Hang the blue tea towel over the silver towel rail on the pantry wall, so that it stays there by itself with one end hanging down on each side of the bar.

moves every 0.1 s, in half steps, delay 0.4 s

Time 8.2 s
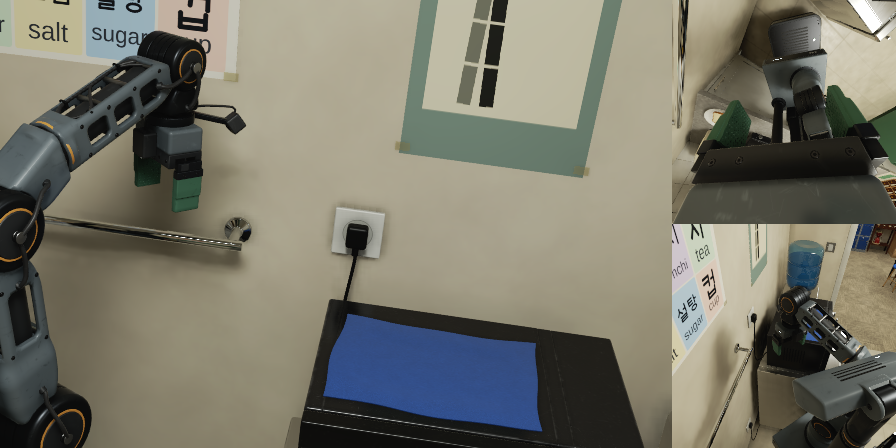C523 R457641583500600500564500423094e415629520

hold
R506502498500498500500
R517508495500494500500
R537516492500488500500
R559526489500482500500
R576536484500476500500
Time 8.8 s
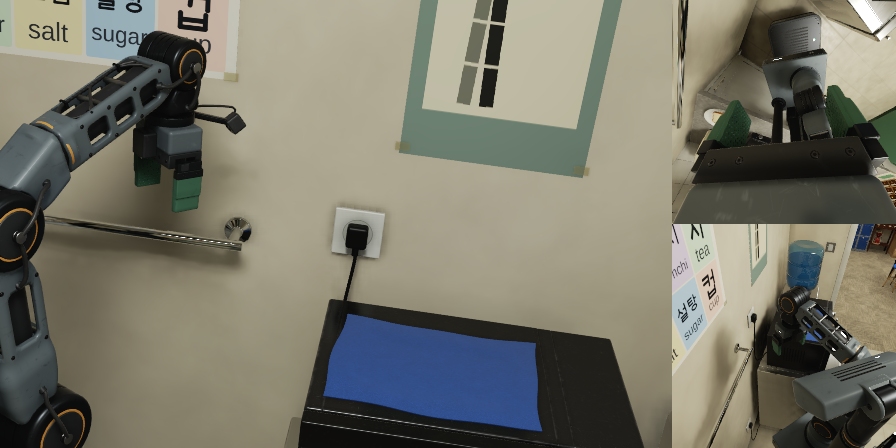C523 R457641583500600500564500423094e415629521

R588542481500474500500
R594542480500472500500
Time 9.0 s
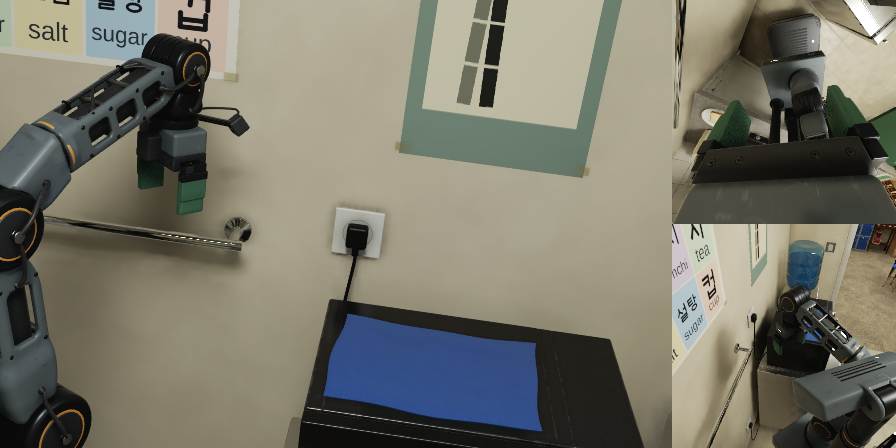C523 R459642582500600500566500425094e415629521

R596544479500470500500
R596544479499470498500
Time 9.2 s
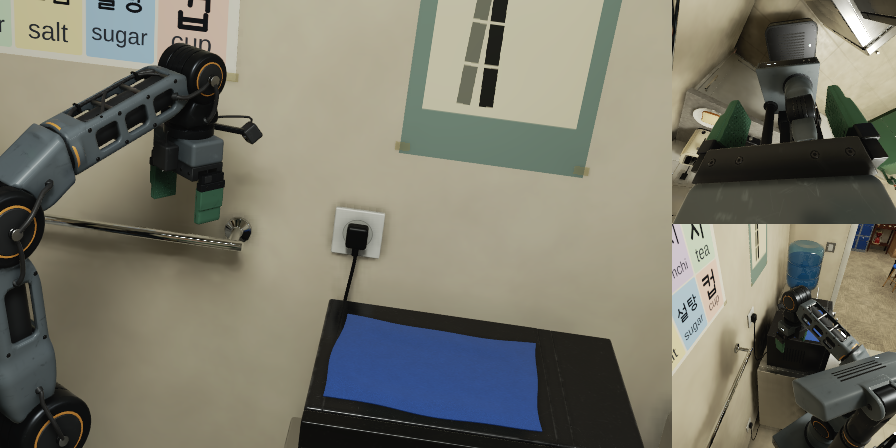C523 R466645581500600501571501430094e415629523

R596544479499470498500
R596544479499472498500
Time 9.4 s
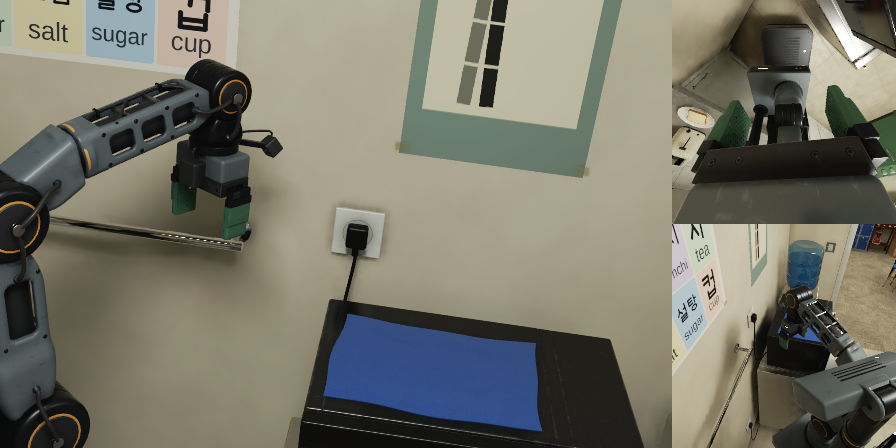C523 R475649579499600501578501437094e416628526

R596544481500472500500
R594542480500474500500
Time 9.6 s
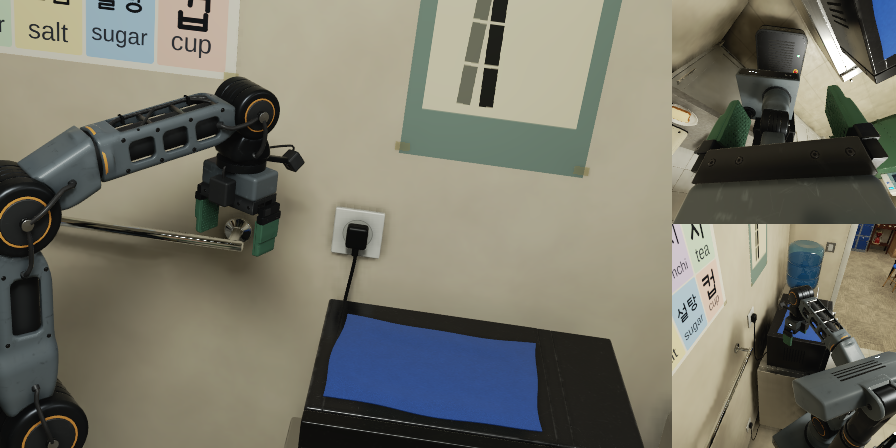C523 R485654577499600501584502446094e419628530

R596544479499474498500
R596544481499476498500
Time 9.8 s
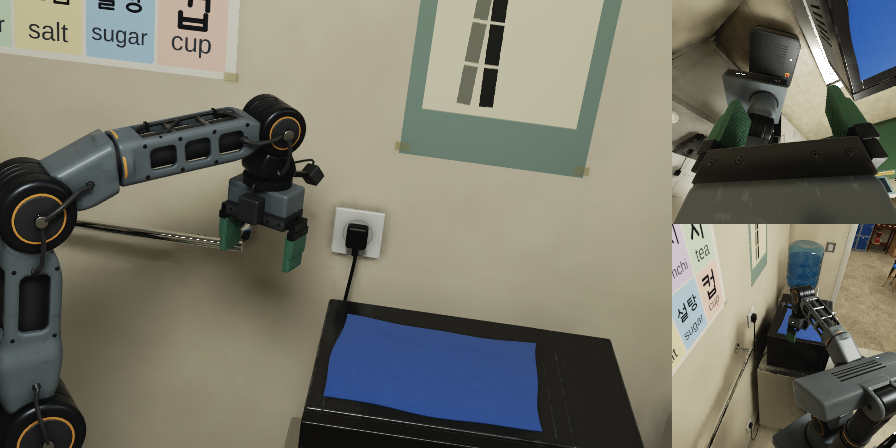C523 R495658575499600501589501455094e423627533

R594544482498480499500
R591542483499484498500
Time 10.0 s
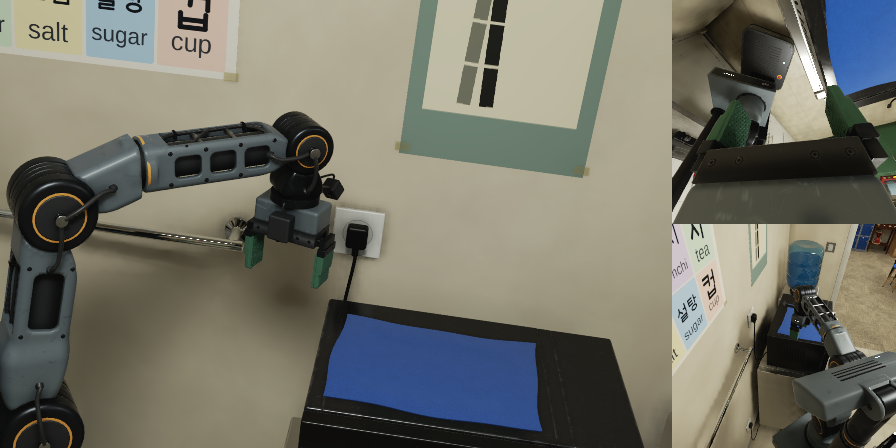C523 R505663573498600501593502464094e429628536

R582538483499486498500
R565530487500490500500
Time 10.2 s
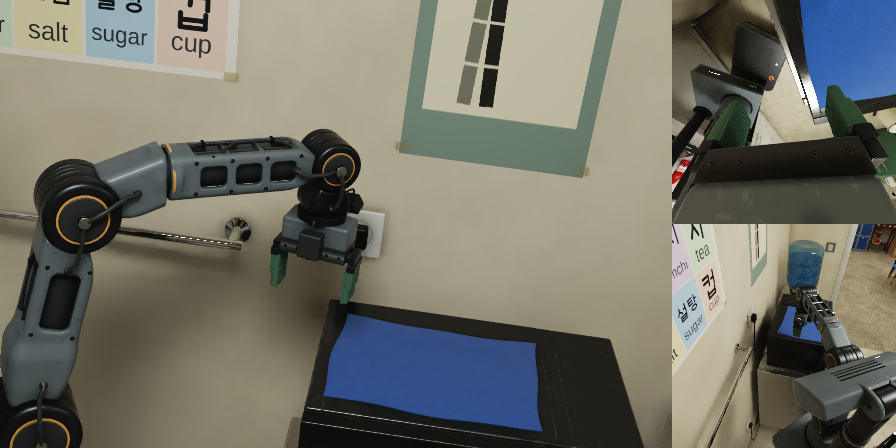C523 R515667571499600501596502473094e436629539

R544522493500494500500
R522512496
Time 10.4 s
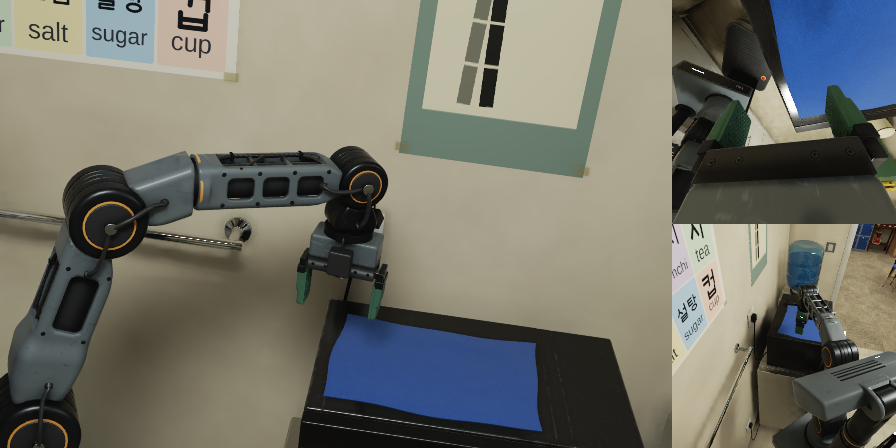C523 R524672569498600500598502479094e444631541

R508504498
hold
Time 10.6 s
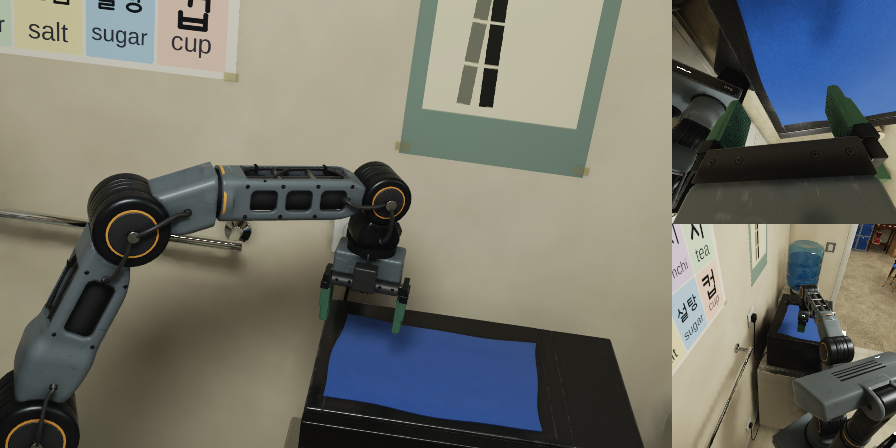C523 R533675567499600500599501484094e452633542

hold
hold
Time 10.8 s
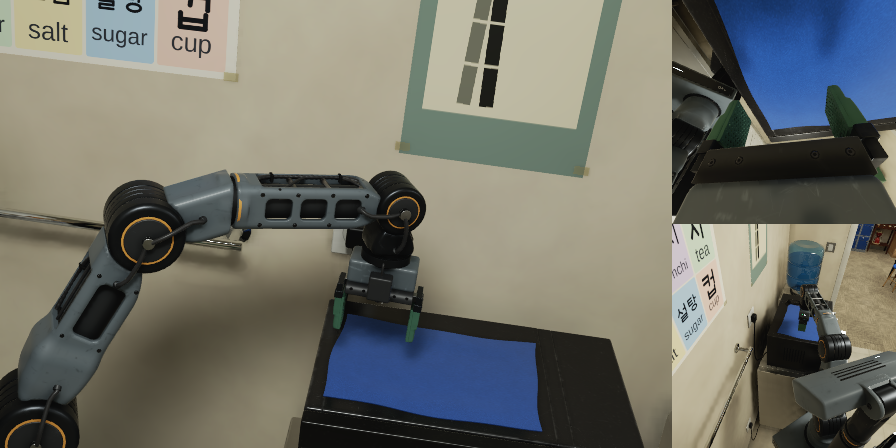C523 R536677567498600500599502486094e456635543

R501506502
R501516502
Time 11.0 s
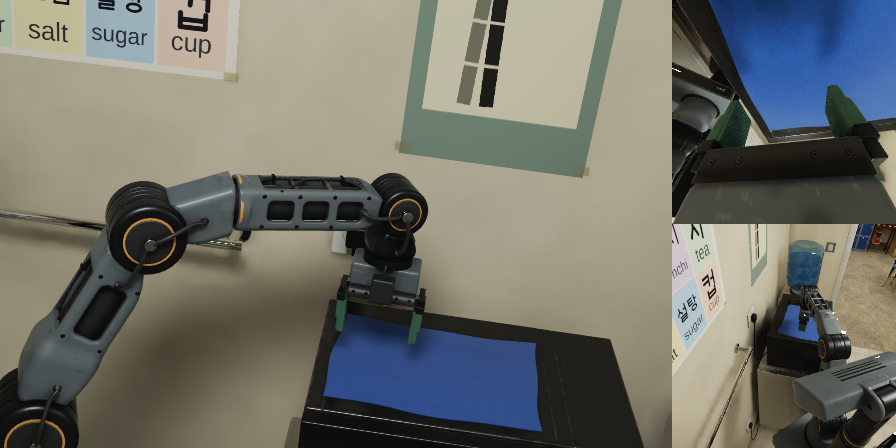C523 R537677567499600500599501486094e457636543

R501532504500502500500
R502544506
R503544505499502498500
R503536503499502498500
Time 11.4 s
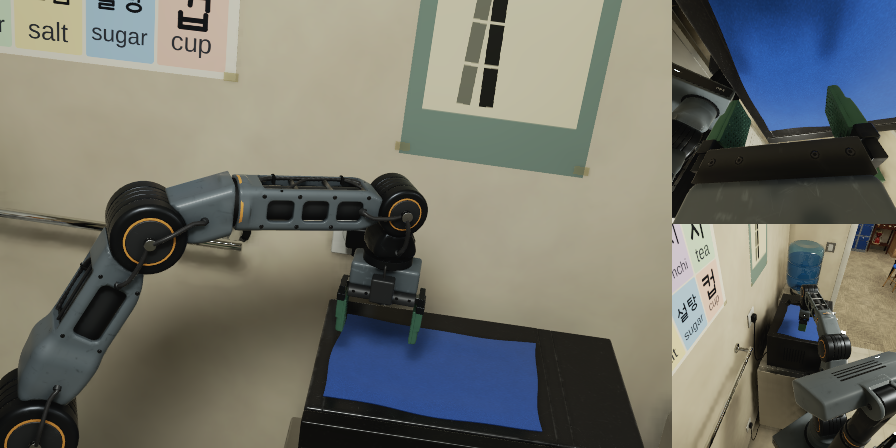C523 R537678567499600500599501486094e457636543

R500524500500502500500
R500514500
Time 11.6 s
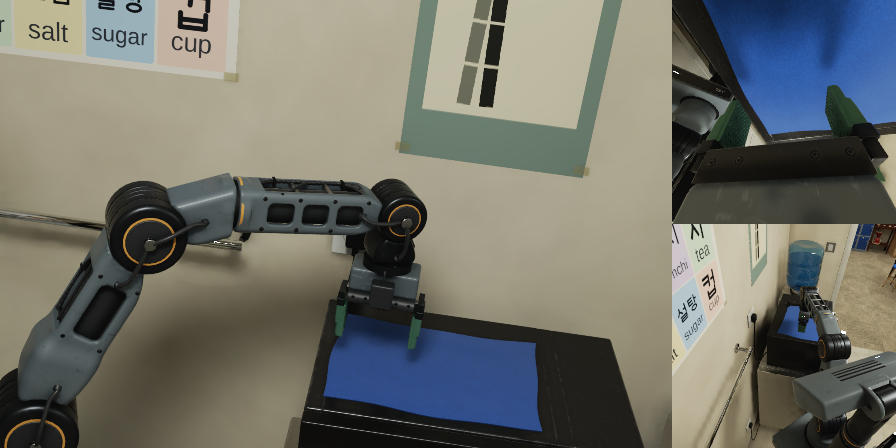C523 R537681567499600500599501485094e457636543

R500508500
R500506500
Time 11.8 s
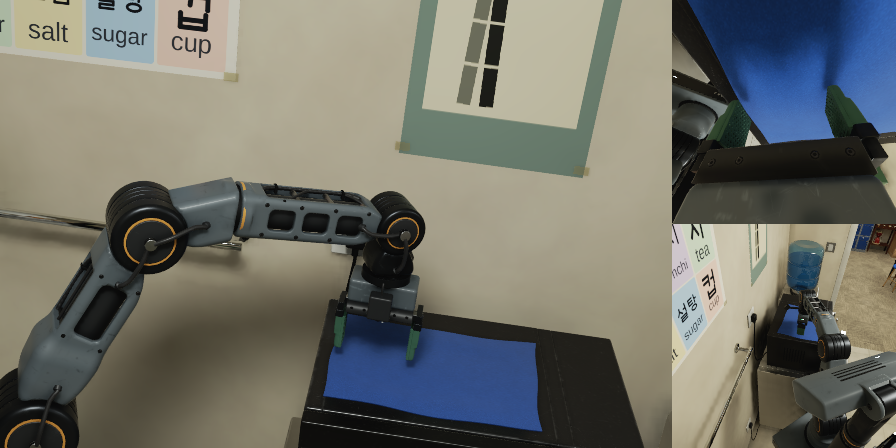C523 R537686568499600500599501485094e457636544

R500506500
R500506500
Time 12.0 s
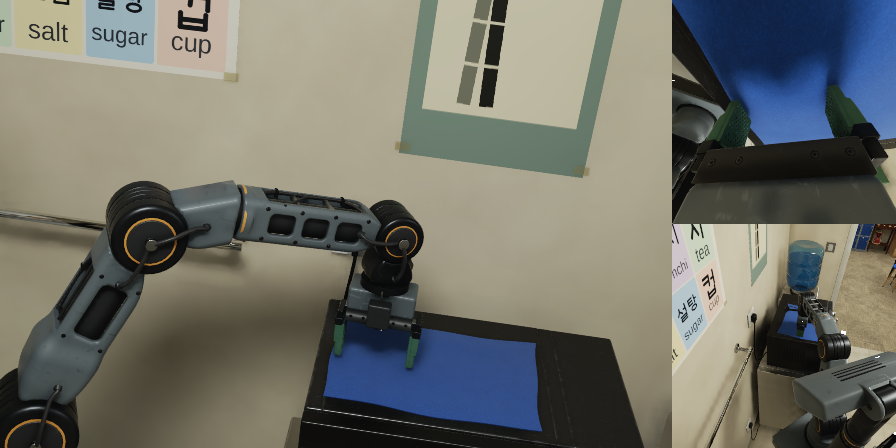C523 R537689568499600500599501484094e457636544

hold
R500508500
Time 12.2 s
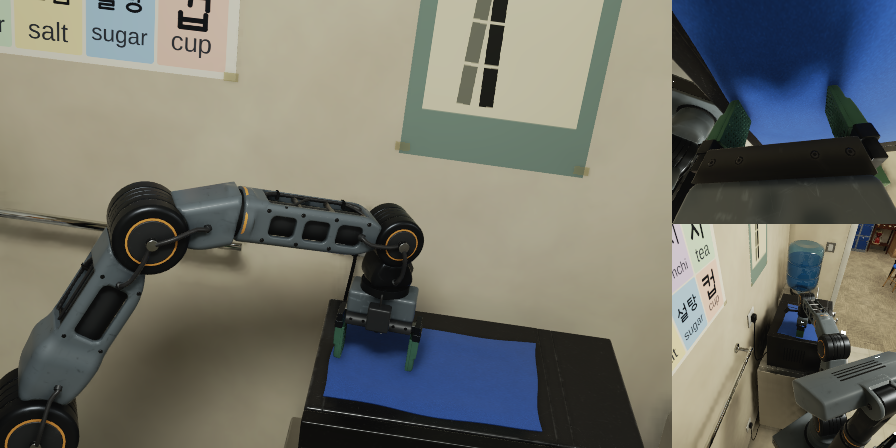C523 R537689568499600500599501484094e457636544

hold
hold
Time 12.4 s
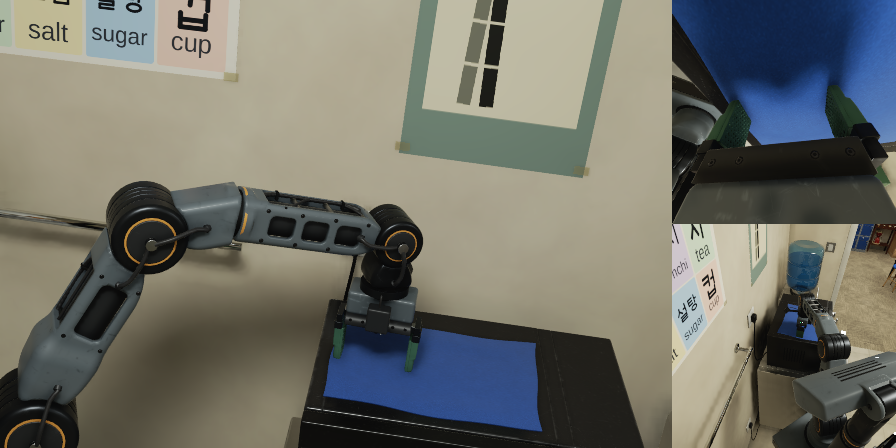C523 R537690568500600500599500484094e457636544

R500508500500500500493
R498508501
R496506501499500502490
R496506501498500501490
R498508501500500500490
R496508501
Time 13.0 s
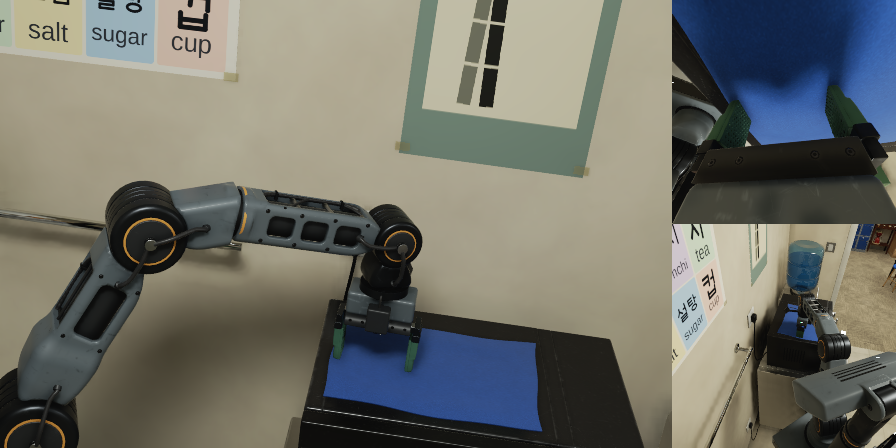C523 R537690568500600501599500484093e457636544

R498506501501500502490
R496506501498500501490
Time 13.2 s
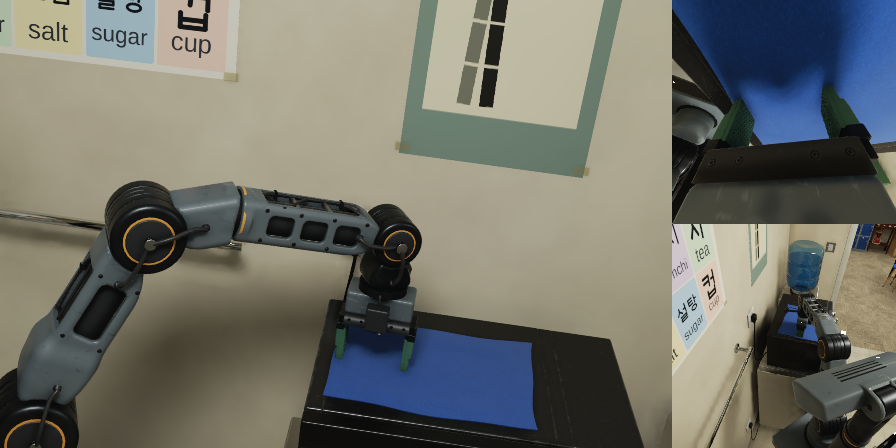C523 R537690568499600500599501484081e457636544

R496506499498500501490
R496508499500500500490
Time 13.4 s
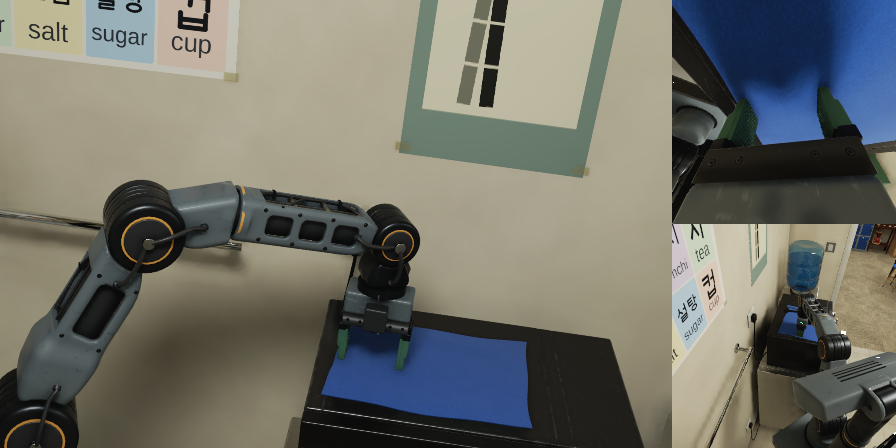C523 R537690568500600501599500484075e457635544

R498508501500500500490
R496506501501500502490
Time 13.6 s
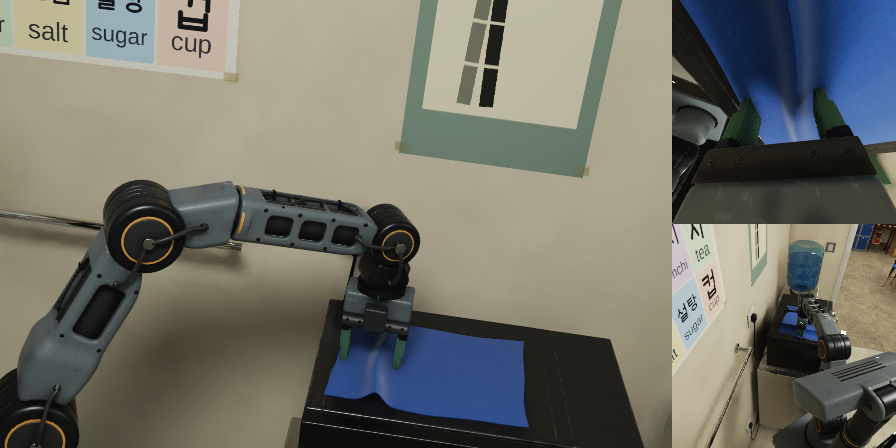C523 R536690568499600501599501484065e456635543

R496508501498500501490
R496508501498500501490
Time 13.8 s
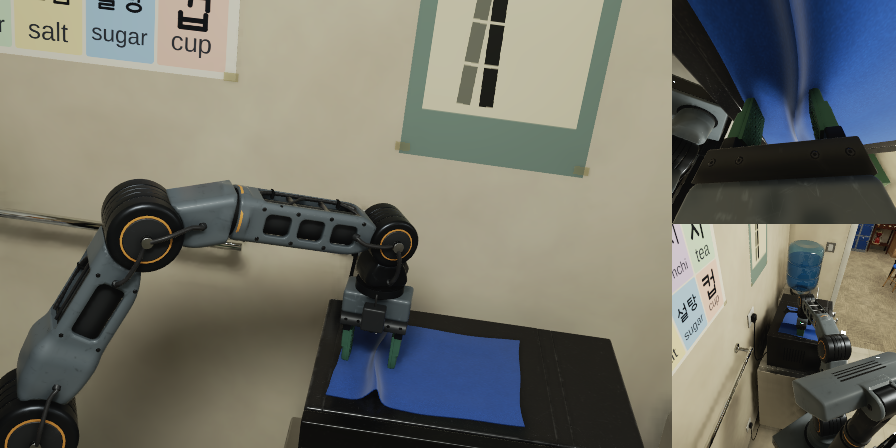C523 R536690568500600500599500484055e456635543

R496506501500500500490
R498508501500500500490
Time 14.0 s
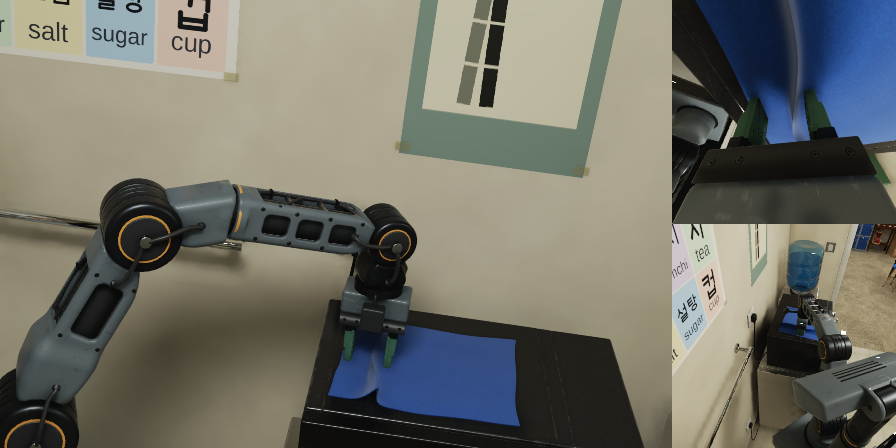C523 R535690568500600500599500484046e456635543

R498508501500500500490
R498506501498500501490
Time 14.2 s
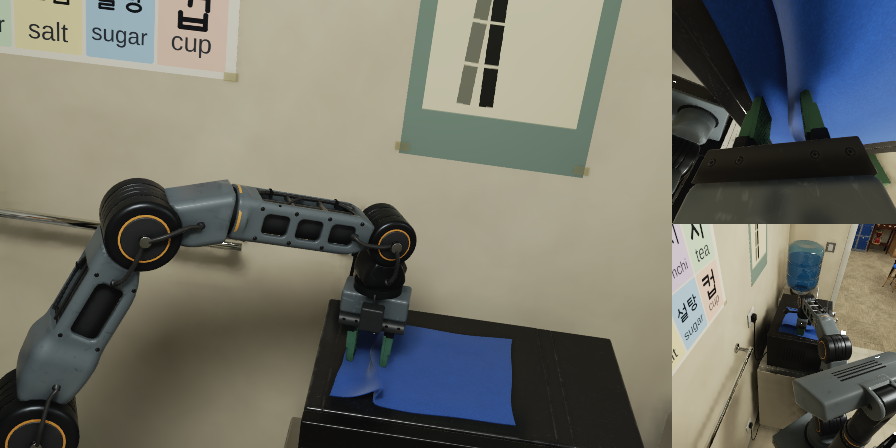C523 R535690568500600500599500484036e455635543

R496506501499500502490
R494508502501500502490
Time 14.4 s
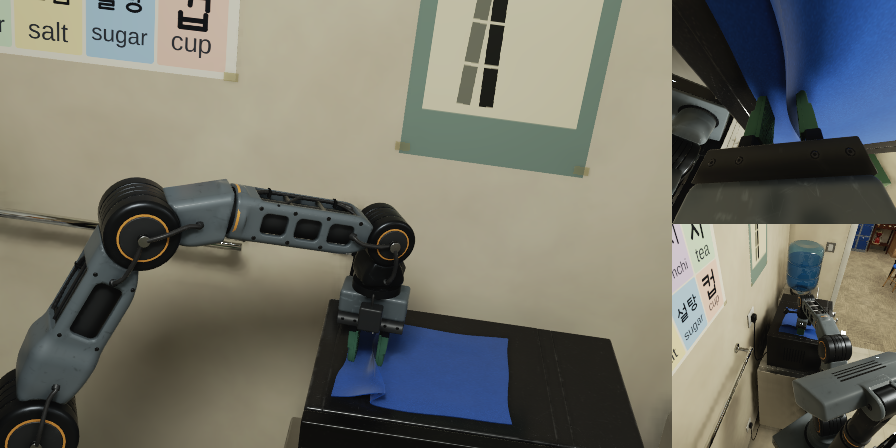C523 R535690568500600500599500484027e455635543

R494508502500500500493
R496506501500500500494
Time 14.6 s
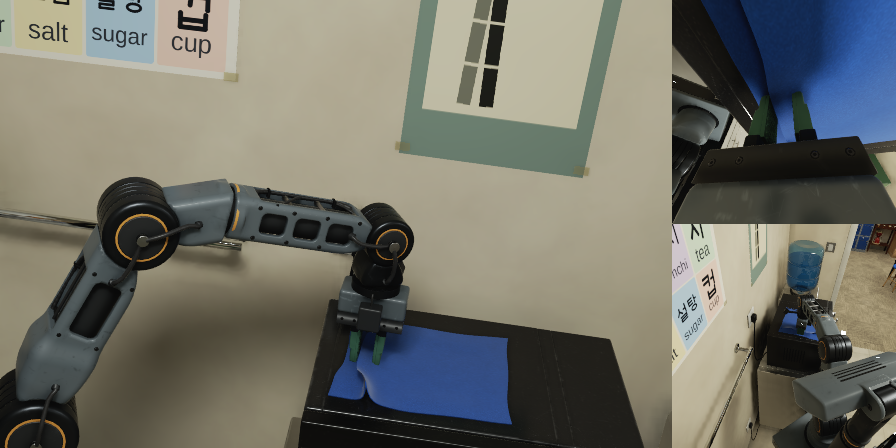C523 R535690568500600500599500484021e455634543

R496506501
R496508501
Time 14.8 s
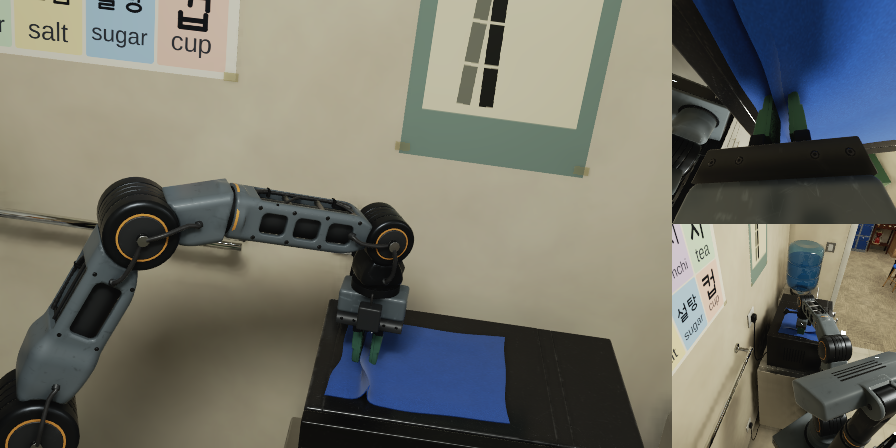C523 R534690568499600500599501484012e455634543

R494508502
R494506502
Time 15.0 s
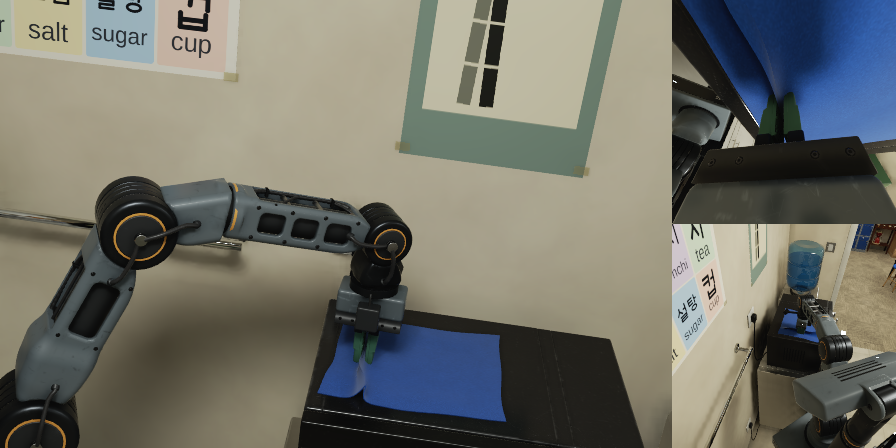C523 R534690568500600500599500483004e454634543

hold
R496508501
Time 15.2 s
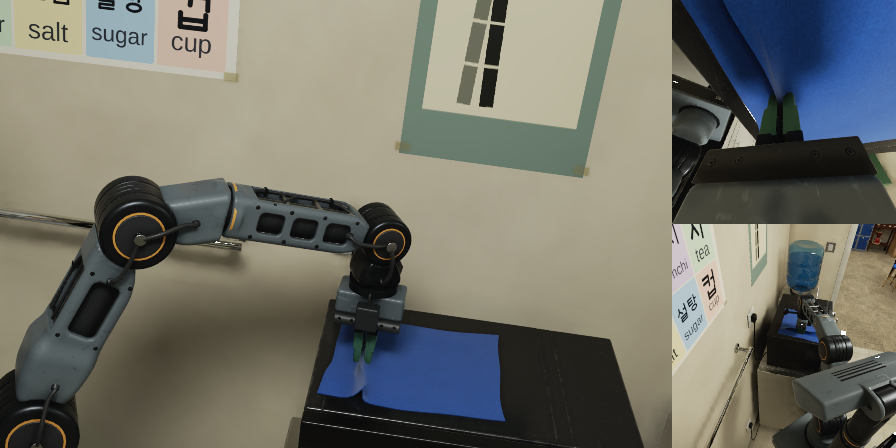C523 R534690568500600501599500483004e454634543

hold
hold
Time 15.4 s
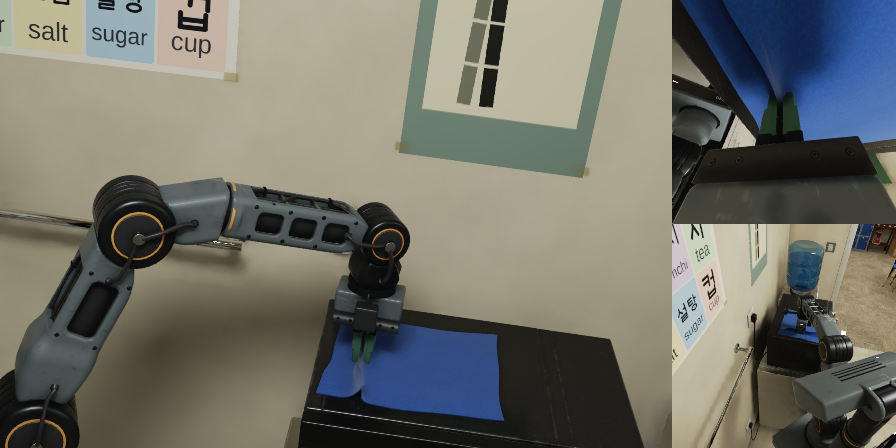C523 R533690568500600501599500483004e453634543

hold
R496490501500498500500
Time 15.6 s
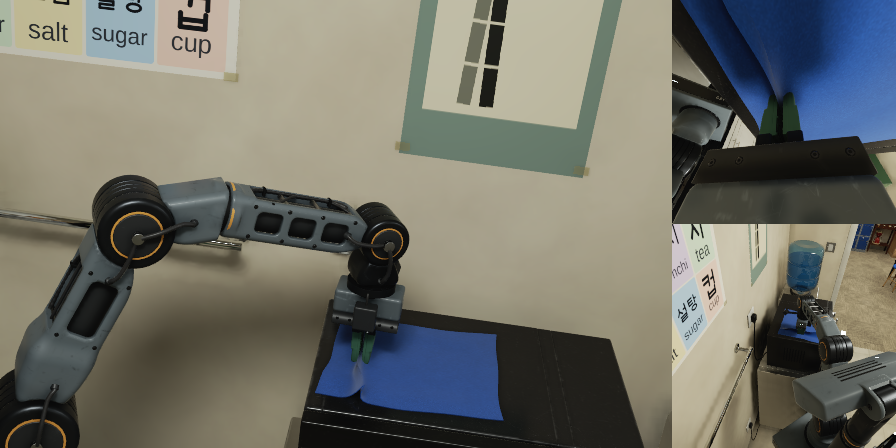C523 R533690568500600501599500483004e453634543

R492478502501494498500
R489452505505490495495
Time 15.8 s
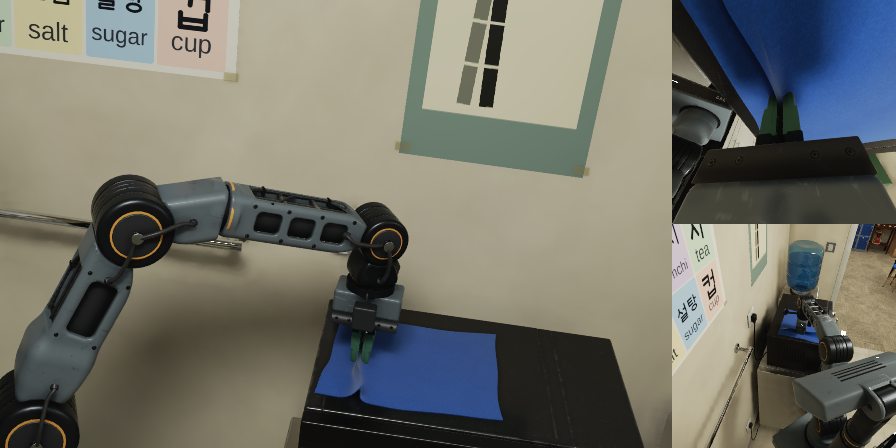C523 R533690568500600501599500483004e453634543

R483434506506486492500
R476424510508482490500
R467424517509480487500
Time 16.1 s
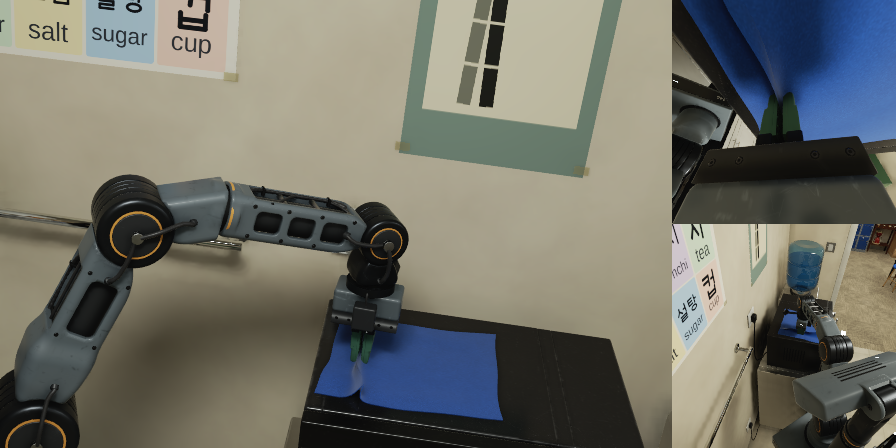C523 R532689568500600501599500484003e453634543

R457418526511478487500
R448416532512474484500
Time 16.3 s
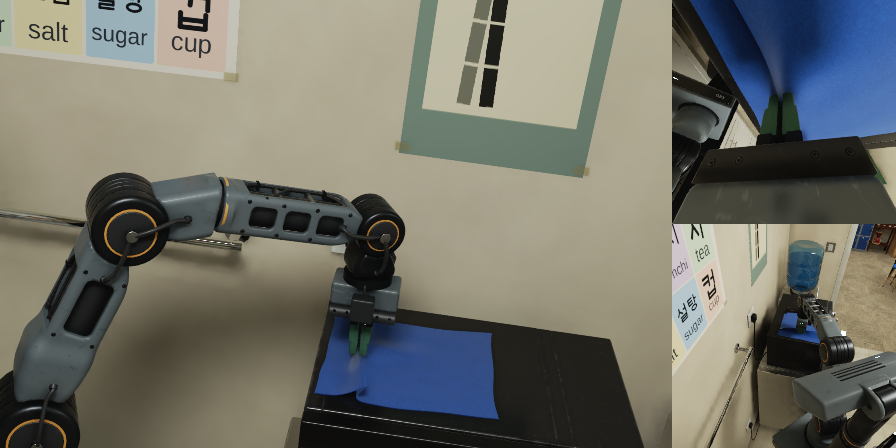C523 R531685569502600502599499487003e450633542

R441414536514470482500
R437416537516470481500
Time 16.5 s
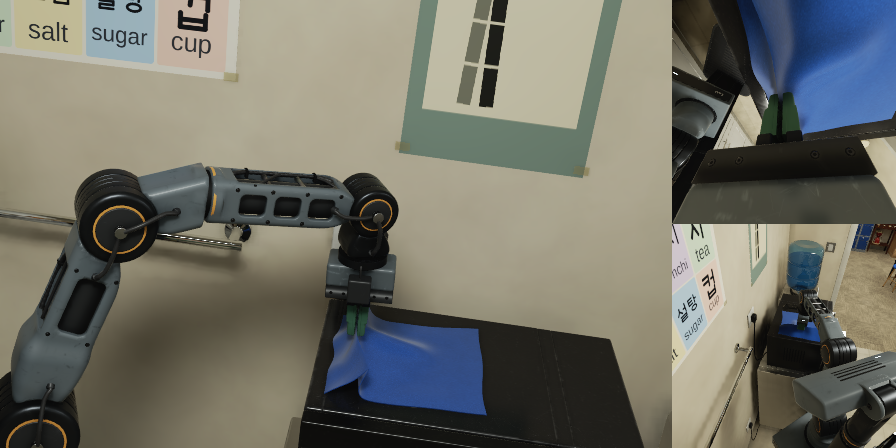C523 R529677570505600505600495493003e447631541

R437416537516468481500
R436418539516468481500
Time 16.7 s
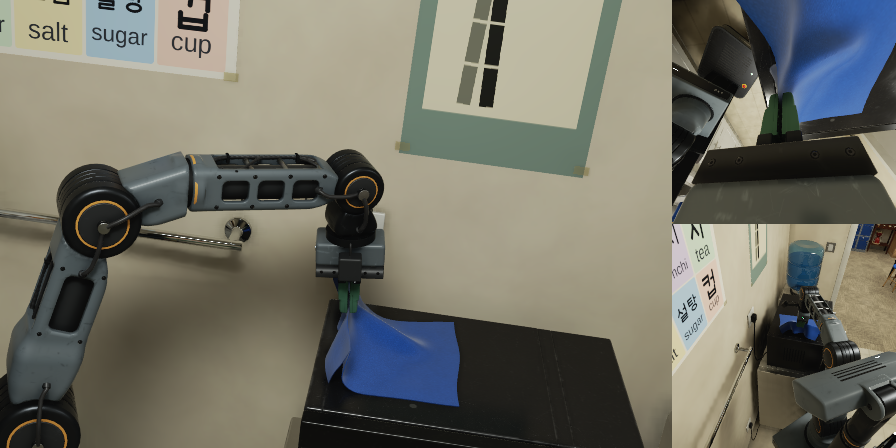C523 R525669572510599509600490501003e441630540

R434422540516470481500
R432428540516470481500
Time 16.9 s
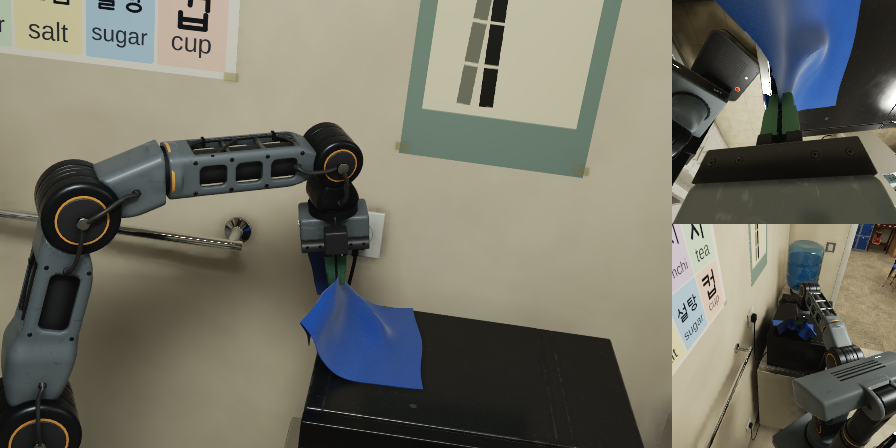C523 R519660576515598515598483511003e435628538

R429434543516470481500
R425440544516470481500
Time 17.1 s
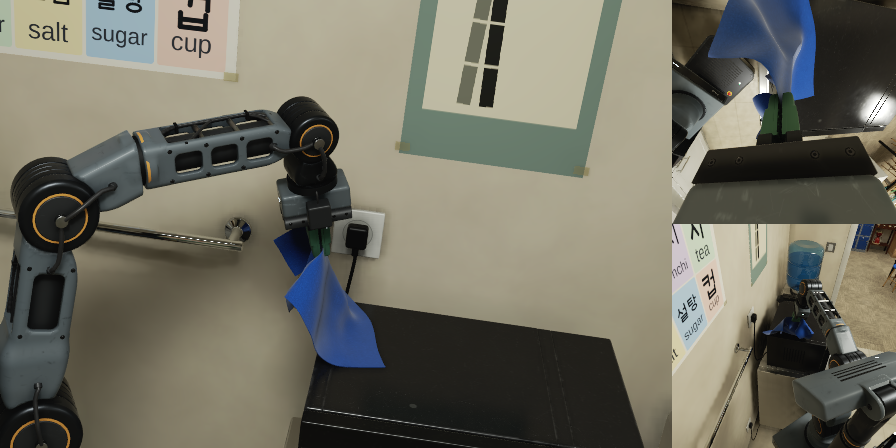C523 R512651580520595523595476520003e429628536

R423446545514468482500
R420452543514468482500
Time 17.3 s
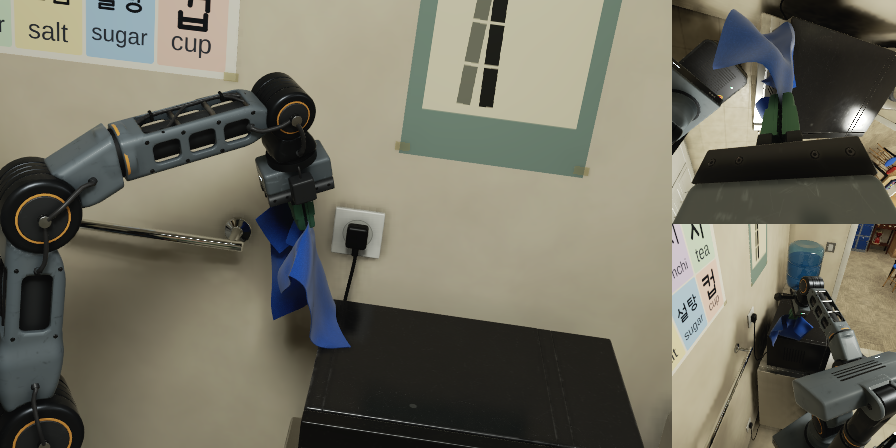C523 R505643584523592530590468529003e424627533

R417458546516470481500
R413462547516470481500
